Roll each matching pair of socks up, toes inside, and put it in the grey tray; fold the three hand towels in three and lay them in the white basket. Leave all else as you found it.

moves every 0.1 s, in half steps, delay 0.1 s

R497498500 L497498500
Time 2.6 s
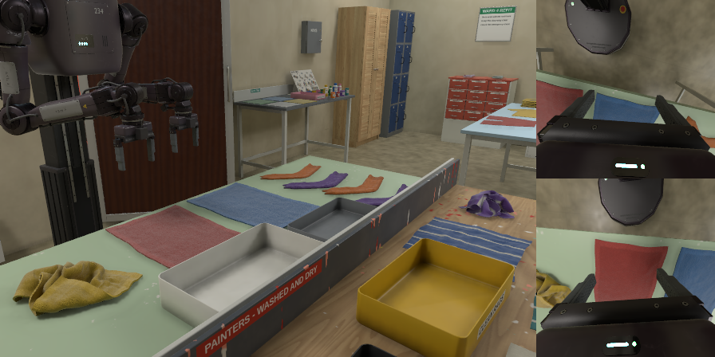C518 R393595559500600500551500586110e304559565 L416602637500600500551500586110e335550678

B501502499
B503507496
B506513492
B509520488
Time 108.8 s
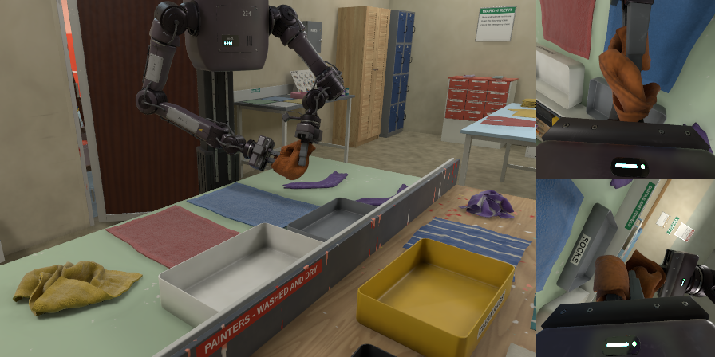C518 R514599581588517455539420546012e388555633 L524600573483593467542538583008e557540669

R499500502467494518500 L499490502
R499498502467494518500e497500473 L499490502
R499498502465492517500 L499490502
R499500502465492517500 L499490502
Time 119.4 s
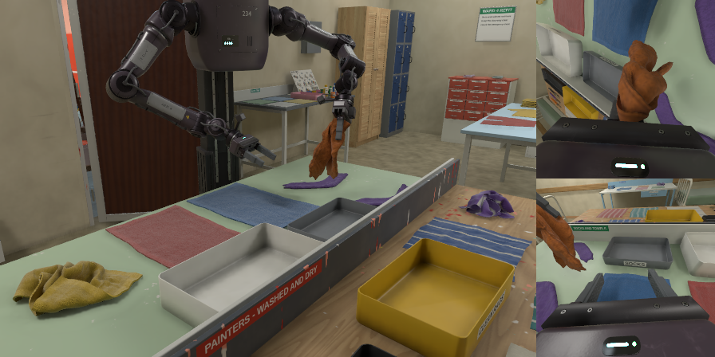C518 R497600585581542459455500411080e376538592 L560588606483585449539553575008e576508712

L538548543
L537550541503502500500
L537552541504502501500
L537552541
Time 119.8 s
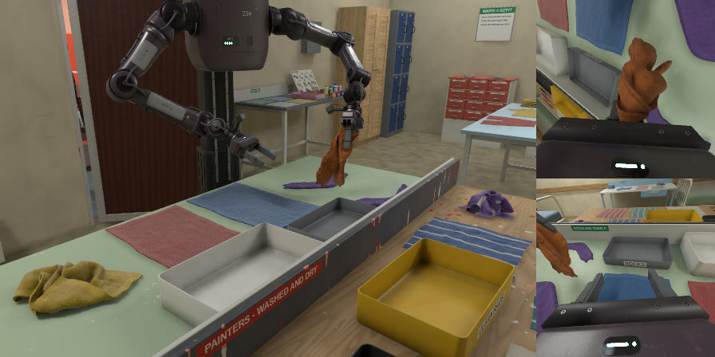C518 R497600585581542459454500411080e376538592 L569599615482585451540552576008e576505716

L537550544502500501500
L537548544503500500500
L534548545504500501500
L533548546
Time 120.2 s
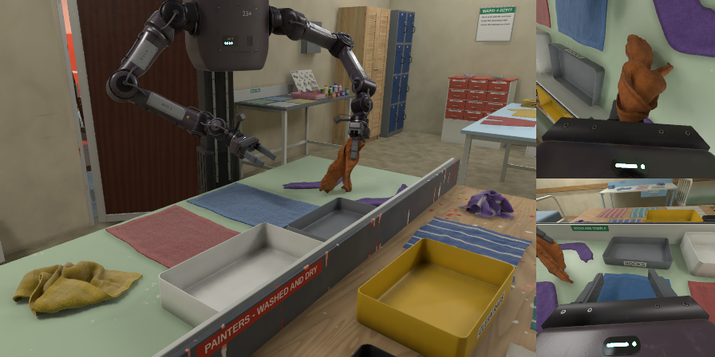C518 R497600585581542459454500411080e376538592 L578611624482586453539550577008e575507716

L533548546503500502500e497514493
L535546547504502501500
L536542546504502501500
L532542551
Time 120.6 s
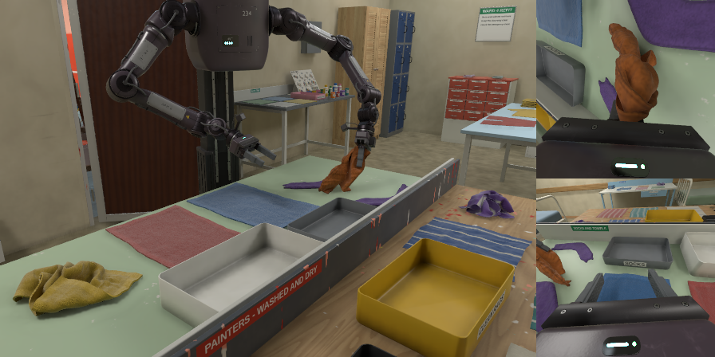C518 R497600585581542459454500411080e376538592 L587621634480588456539548578008e574510716

L537538551503498500500
L537536554504498498500
L539532555504498498500
L539530555504498498500
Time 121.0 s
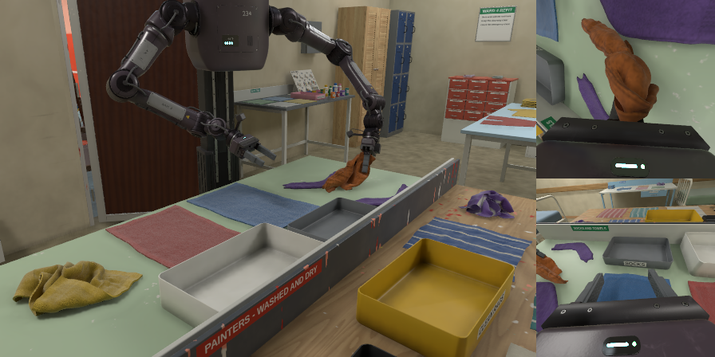C518 R497600585581542459454500411080e376538592 L595630646480589458539546580008e573514714

L536526553504500498500
L532520548504500498500
L521514535504498498500
L514508522
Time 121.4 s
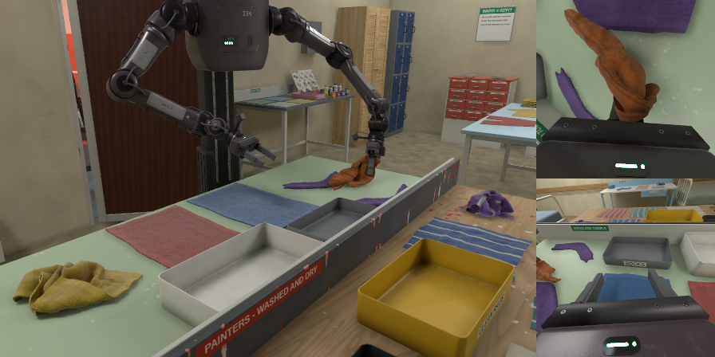C518 R497600585581542459454500411080e376538592 L603636657482590460539544581008e572517712

L505502511
L499498504
hold
hold
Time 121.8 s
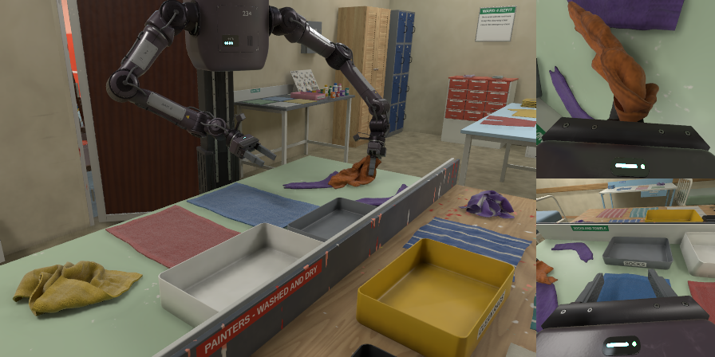C518 R497600585581542459454500411080e376538592 L605637659482590461538543582008e572518712

hold
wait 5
L505498504
L513498507
L523498509
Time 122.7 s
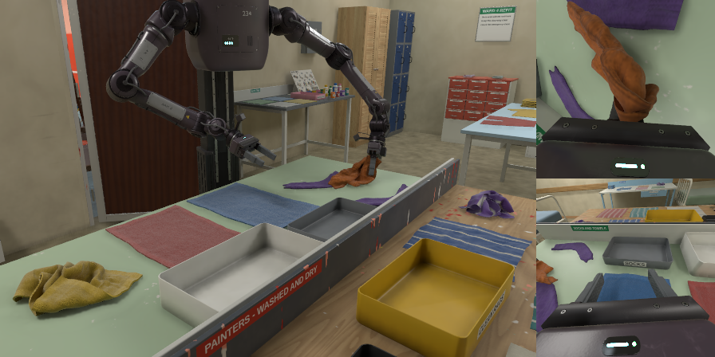C518 R497600585581542459454500411080e376538592 L605637659482590461538543582008e572518711

L530498509
L532500513
L531500512
L521498508503500500500
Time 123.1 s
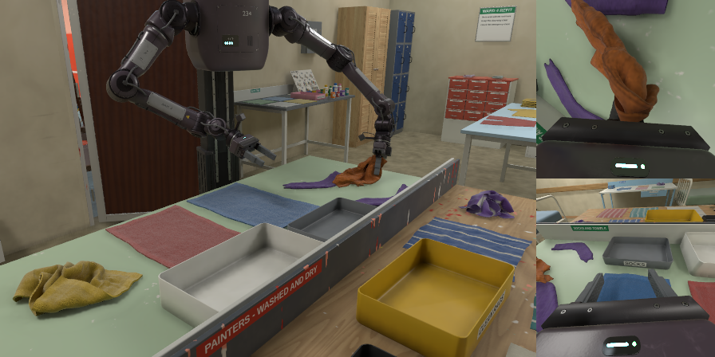C518 R497600585581542459454500411080e376538592 L612637661482590461538543582008e572520706

L513496507
hold
hold
hold
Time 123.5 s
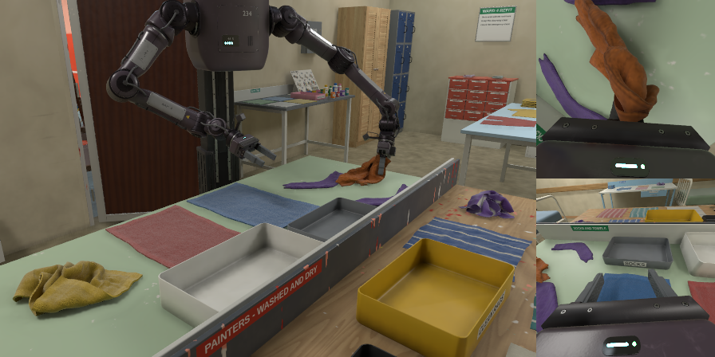C518 R497600584581542459454500411080e376538592 L616637663482591462538542582008e573521702

hold
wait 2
L503496502498500499540
L509492504498500499540
L513486507500500500540
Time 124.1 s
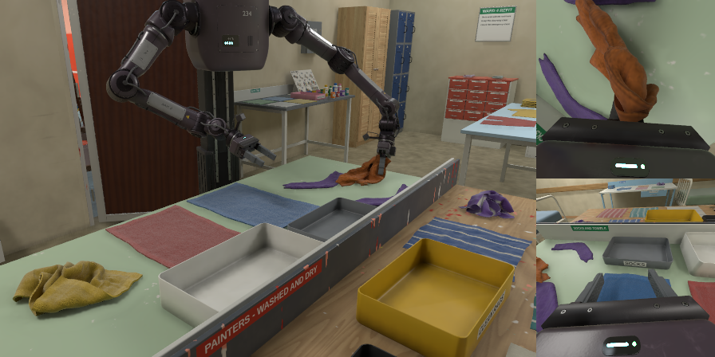C518 R497600585581542459454500411080e376538592 L616637663482591462539542582008e573522702

L515480511500500500540
L515476513500500500540
L511472515500500500540
L508470516503500500533
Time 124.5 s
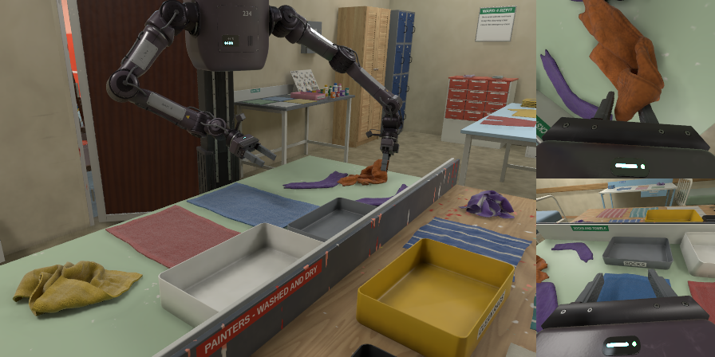C518 R497600585581542459454500411080e376538592 L620634665482591462538542582047e574520700

L504472518504502498500
L503470520504500498500
L502470521504500498500
L500470520
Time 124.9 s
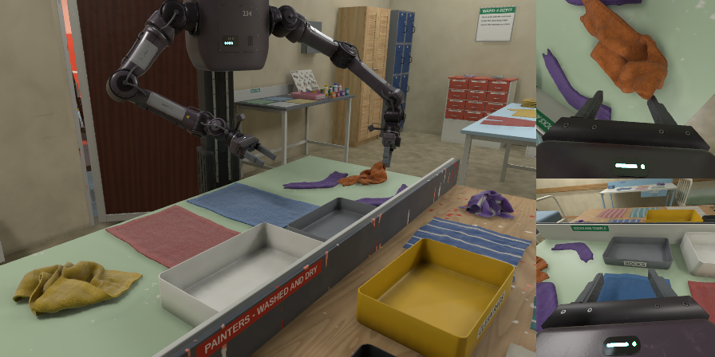C518 R497600585581542459454500411080e376538592 L622628668483592464539540583080e575515705

L499472519504500498500
L496470522504500498500
L494470523504500498500
L492472521
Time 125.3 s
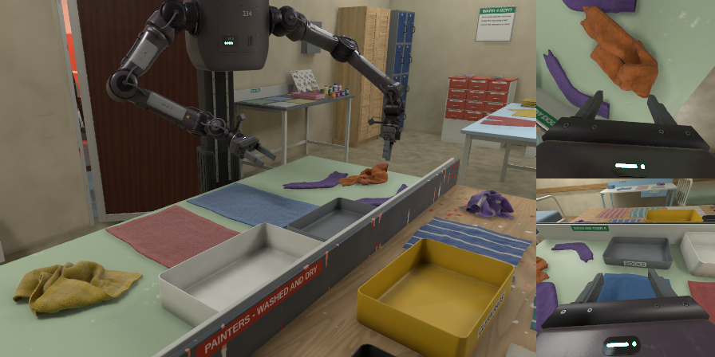C518 R497600585581542459454500411080e376538592 L623622673484593467540537584080e576509712

L490474520501500498500
L491480516501500498500
L491486509
hold
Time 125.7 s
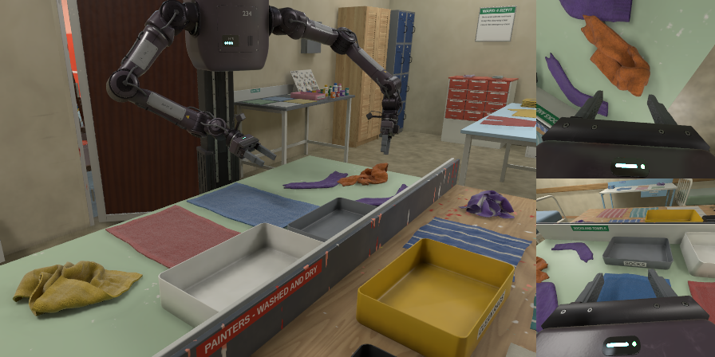C518 R497600585581542459454500411080e376537592 L622617677485594468540535585080e576501717

L496496502
hold
hold
L496496502501500498500
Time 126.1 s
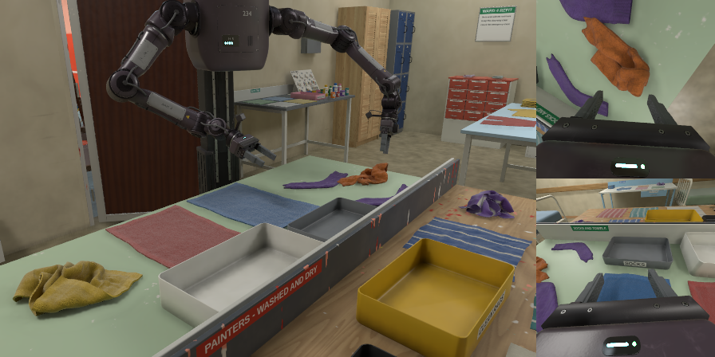C518 R497600585581542459454500411080e376537592 L621617677485594468540535585080e576500717

hold
L497498500498504499520
L497498500497508498500
L495500504496516495500
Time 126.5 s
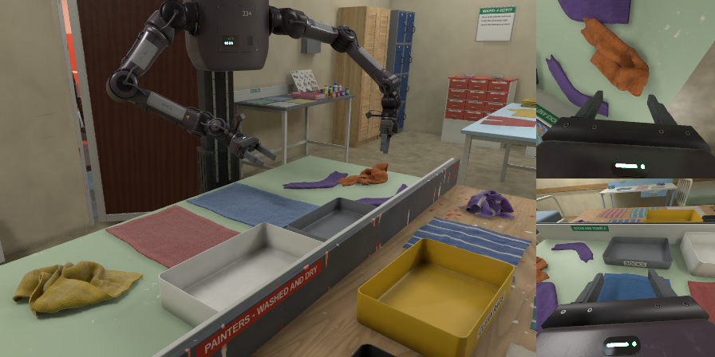C518 R497600585581542459454500411080e376537592 L621617677485594468542535584080e576500717

L495502506496524492500
L497502508495528489500
L497502508495530489500
L497500508494530491500
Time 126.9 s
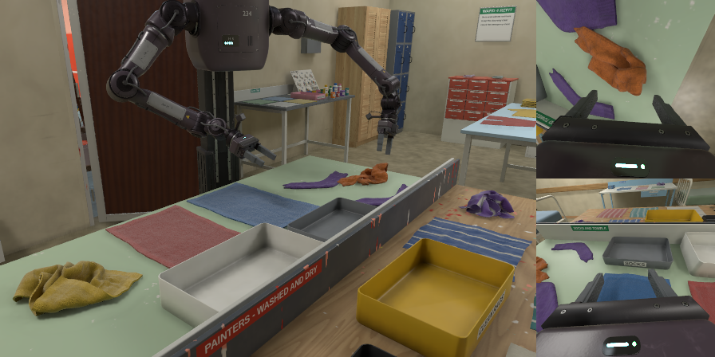C518 R497600585581542459454500411080e376537592 L621617678485594468559534573100e576500717

L495502506493530490500
L495502506493532490500
L496502509494532488500
L497502508494532488500
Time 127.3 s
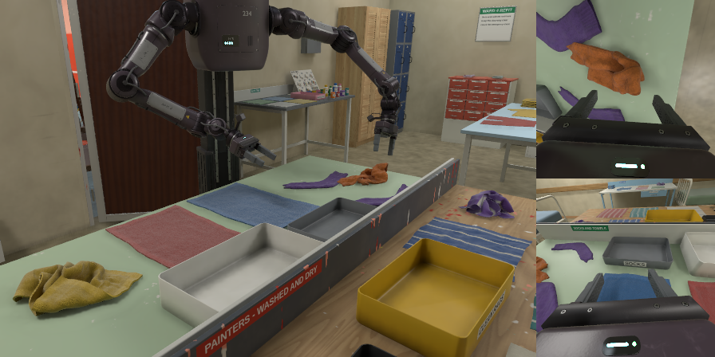C518 R497600585581542459454500411080e376537592 L621618680485593467577532555100e576500717

L494502508494532491500
L495502506493530490500
L498502506494530488500
L497502508495532489500
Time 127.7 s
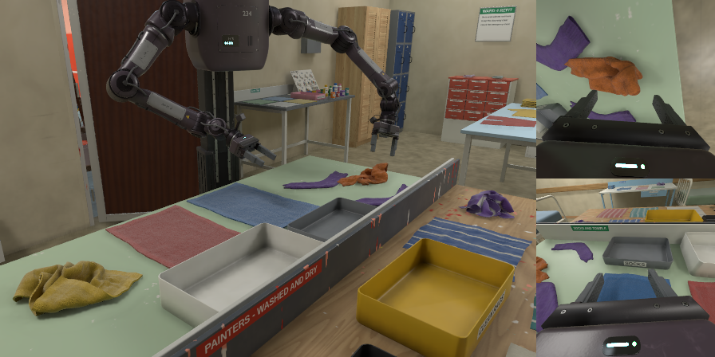C518 R497600585581542459454500411080e376537592 L621620681484593466590527533100e576500717

L495502506493532490500
L494502508493530490500
L497502508493530490500
L497502508494532488500
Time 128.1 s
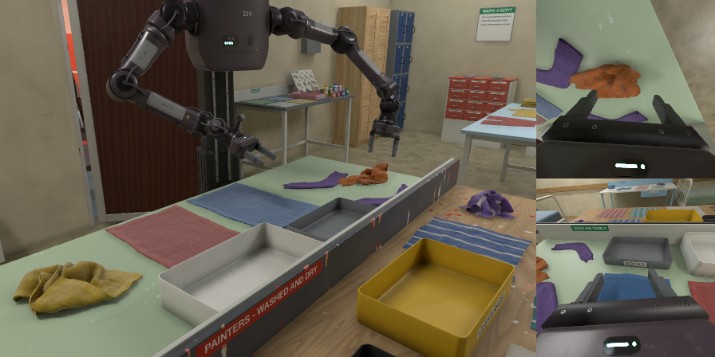C518 R497600585581542459454500411080e376537592 L621620683483592465597521509100e576501716

L495502506495532489500
L495502506494530491500
L495502506493530490500
L497502508494532488500
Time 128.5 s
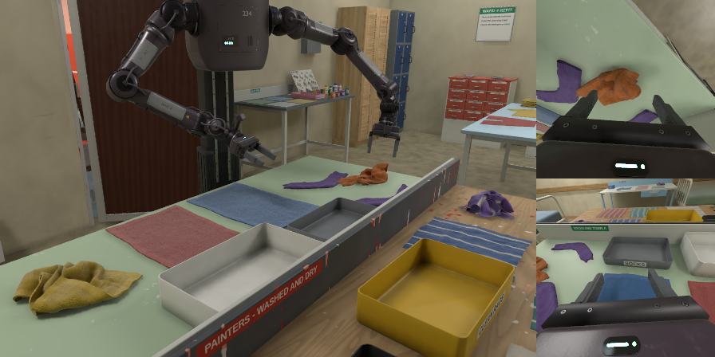C518 R497600585581542459454500411080e376537592 L621622684482592465598513484100e576502716

L497502508494532488500
L495502506494530491500
L497502508494526491500
L495500506496522492500
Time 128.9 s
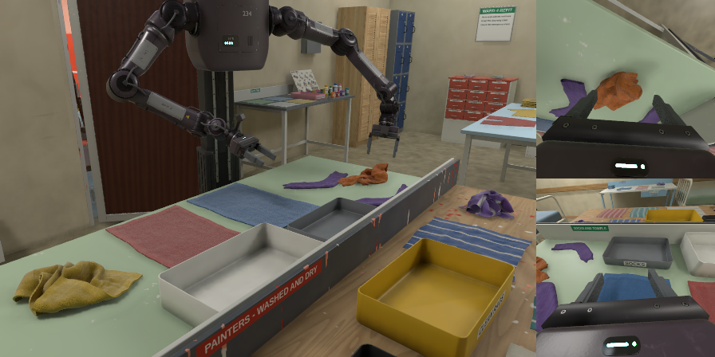C518 R497600585581542459454500411080e376537592 L621622685481592465592504461100e577503715

L495500504496514495500
L496498502498508496500
L496498502
L497498500500500500500
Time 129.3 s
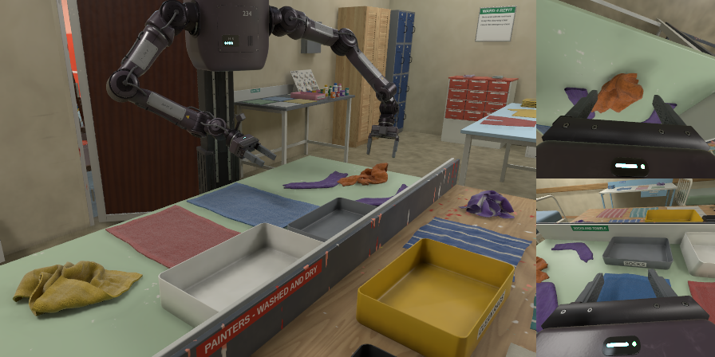C518 R497600585581542459454500411080e376537592 L620623686481592465588499452100e577503715

L497498500
hold
L498500499503500500468
L499506494504500498500
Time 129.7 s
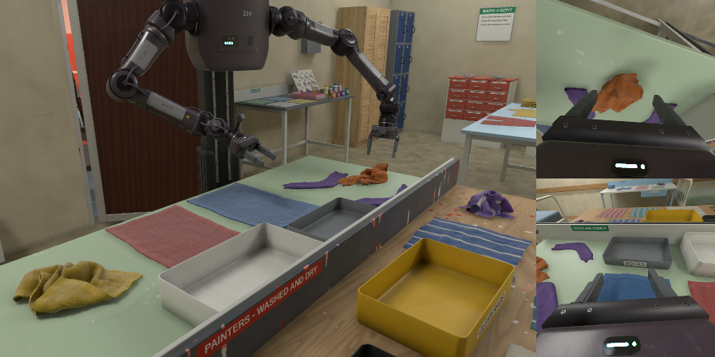C518 R497600585581542459454500411080e376537592 L621623686481592465588500452100e577503715

L501516488509500494500
L502526484515500493500
L500532483516500492500
L498536486513500492500
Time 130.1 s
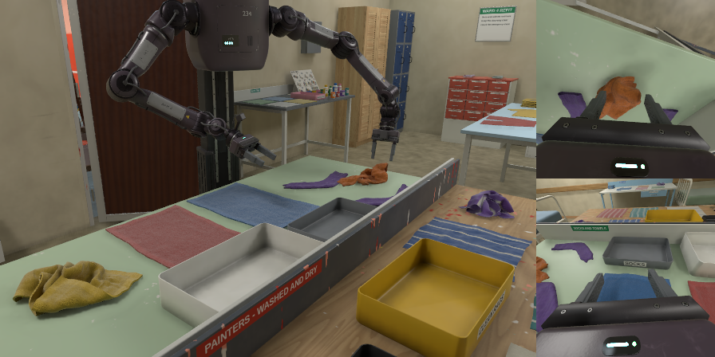C518 R497600585581542459454500411080e376537592 L621628683484595472588501452068e577506712

L494538491512500494500
L492540494509500494500
L494540495509500494500
L494538498509500494500
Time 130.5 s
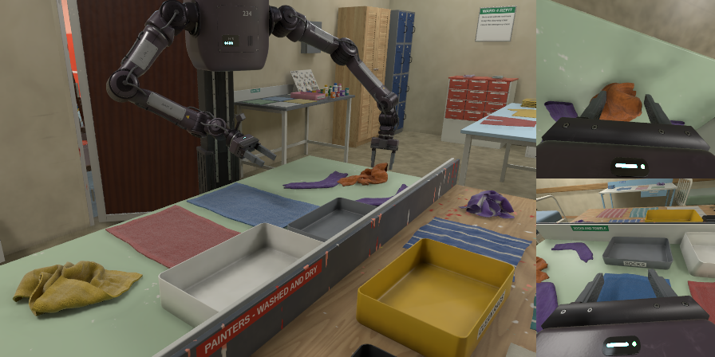C518 R497600585581542459454500411080e376537592 L621637681489597480588500452068e576513707

L497530498
L498520499504500498500
L497510500
hold
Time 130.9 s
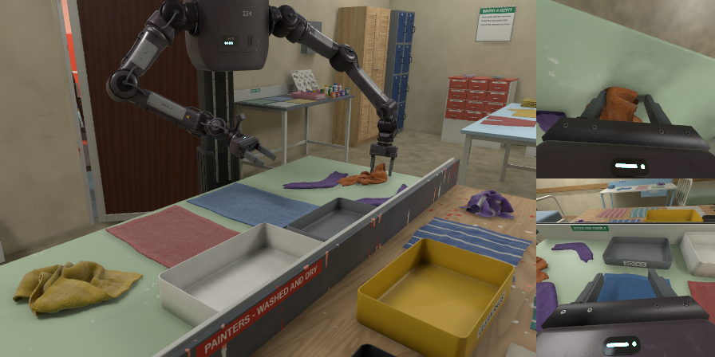C518 R497600585581542459454500411080e376537592 L621644680491598485588501452068e575519701

hold
hold
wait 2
L494498501
hold
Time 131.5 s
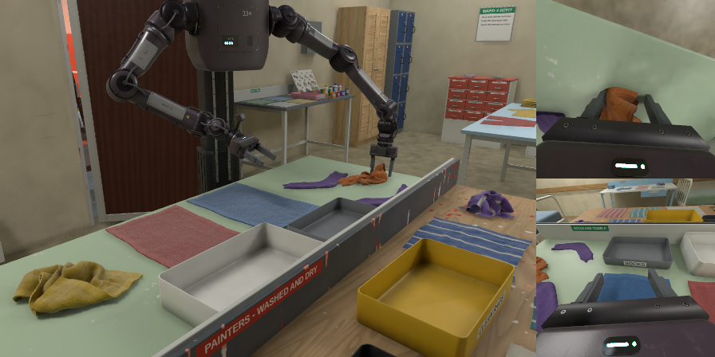C518 R497600585581542459454500411080e376538592 L621644680491598485588501452068e574520701

hold
hold
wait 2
L497498500501500498495
hold
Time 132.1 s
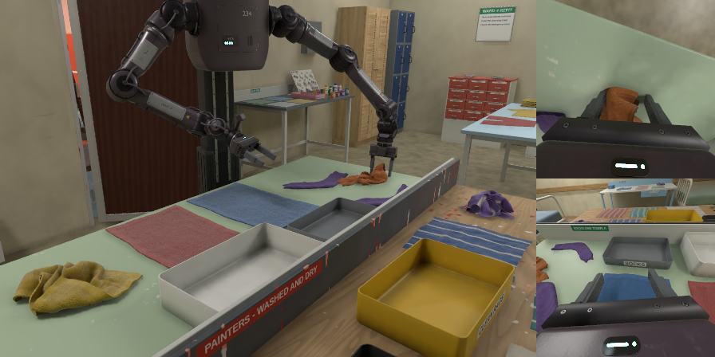C518 R497600585581542459454500411080e376538592 L620644680491598485588501452068e575519701

hold
hold
hold
L499498502498498499495
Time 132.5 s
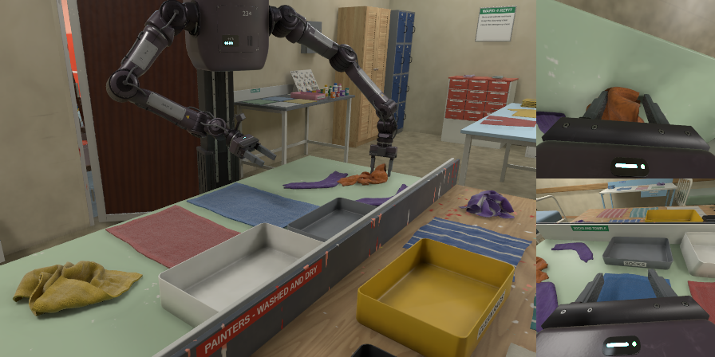C518 R497600585581542459454500411080e376538592 L620644680491599485588501452063e575519701

hold
L497496500500500500495
hold
L497498500500500500495
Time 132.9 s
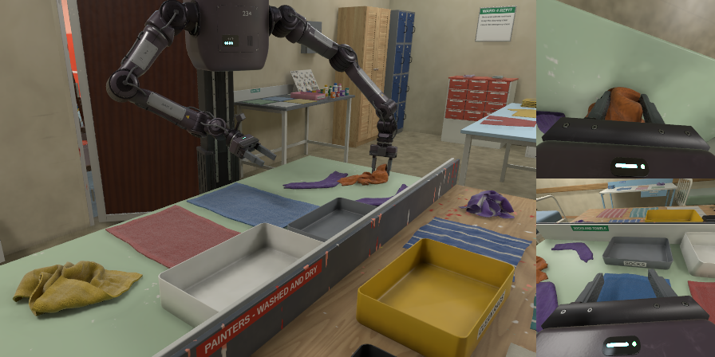C518 R497600585581542459454500411080e376538592 L620643680491598485588500453053e575519701

hold
L497498500500500500495
hold
L497498500500500500495
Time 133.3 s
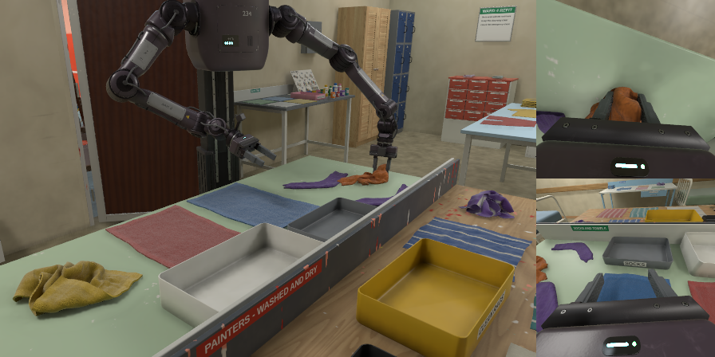C518 R497600585581542459454500411080e376538592 L621644680491598485588501453043e575519701

hold
L497498500498500499495
hold
L497498500501500498495
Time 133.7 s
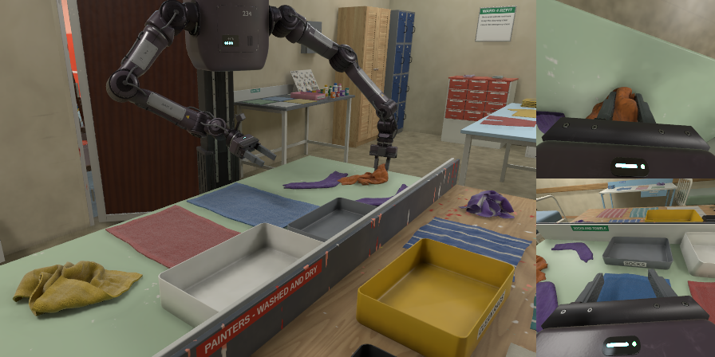C518 R497600585581542459454500411080e376538592 L621644680491598484588500453034e574519701

hold
L496498502500500500495
hold
L497498500500500500495
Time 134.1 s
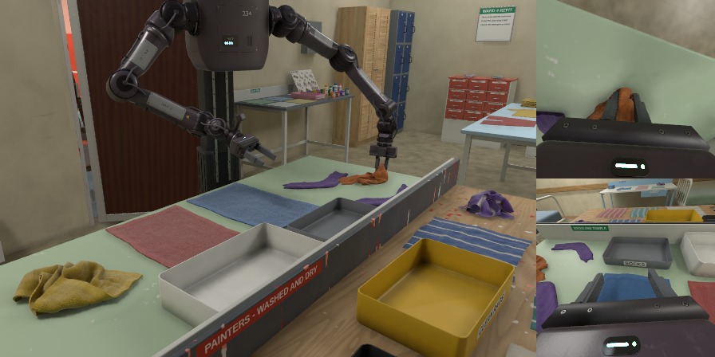C518 R497600585581542459454500411080e376538592 L620644680491598485588500453024e574519701

hold
L497498500500500500495
hold
L497498500500500500495
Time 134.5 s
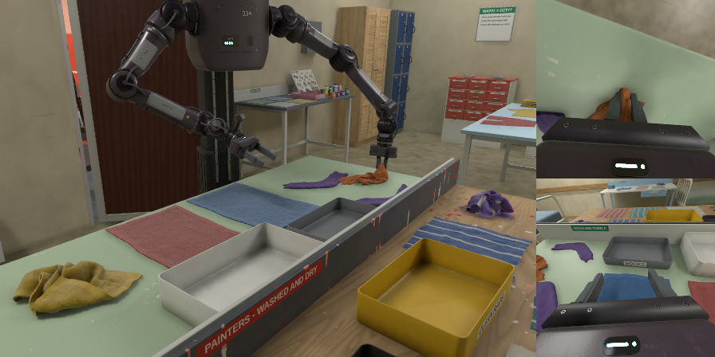C518 R497600585581542459454500411080e376538592 L621644680491598485588501453015e574519701

hold
L497498500498500499496
hold
hold
